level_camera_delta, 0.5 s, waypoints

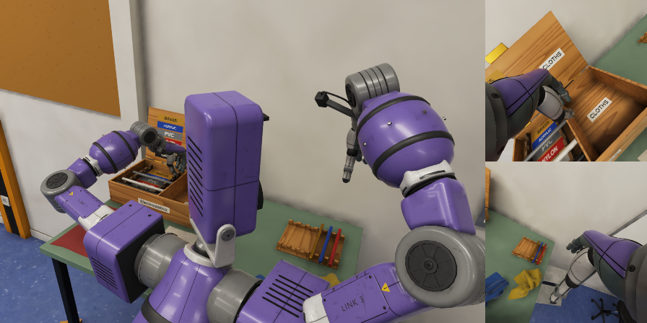R 265 329 647, 0 100 0, 54 0 84, 96, tips 15 -12 123, 21 106 124, 4 106 125, -13 107 122. L -200 617 1100, 7 99 10, -63 12 -76, 17, tips 15 -31 125, 21 -62 126, 4 -63 126, -13 -63 122. Base. Camera 787, 3 46 89, 100 -6 0

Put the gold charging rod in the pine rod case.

R500500500 L689503430502556496499t500500500i500500500m500499500r500500500 B500500500
